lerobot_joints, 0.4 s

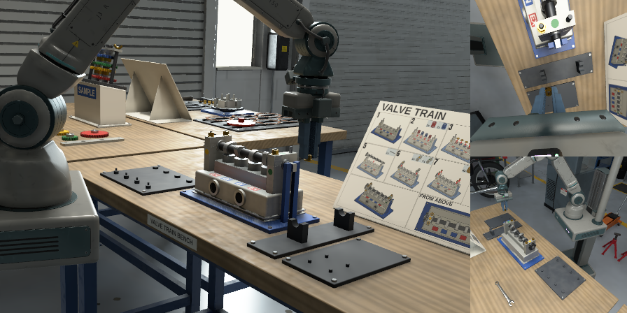R joints 18 30 12 93 -7 58 -102, 591 -83 1009, 0 0 -100, 99 16 0, 12. Torso joints 528. Base. Camera 49 -1123 1244, 34 92 -21, 94 -34 4
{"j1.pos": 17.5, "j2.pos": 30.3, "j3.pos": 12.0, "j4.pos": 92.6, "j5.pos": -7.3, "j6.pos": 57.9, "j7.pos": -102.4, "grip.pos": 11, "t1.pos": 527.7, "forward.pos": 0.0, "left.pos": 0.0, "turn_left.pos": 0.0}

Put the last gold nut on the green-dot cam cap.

{"j1.pos": 13.8, "j2.pos": 30.7, "j3.pos": 20.5, "j4.pos": 87.7, "j5.pos": -11.4, "j6.pos": 64.1, "j7.pos": -130.3, "grip.pos": 0, "t1.pos": 527.0, "forward.pos": 0.0, "left.pos": 0.0, "turn_left.pos": 0.0}
